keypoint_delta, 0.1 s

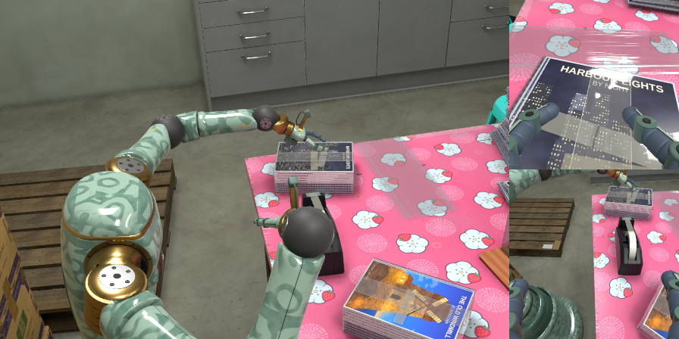R 12 559 725, -12 50 86, 99 -2 15, 83, tips 0 -50 96, 0 49 97. L 124 773 1300, 86 51 -1, 3 -6 -100, 41, tips 0 24 97, 0 -28 97. Camera 873, -4 54 84, 100 7 0

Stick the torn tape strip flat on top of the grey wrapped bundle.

R500500500 L506494498498506521488515494t500491498i500509499
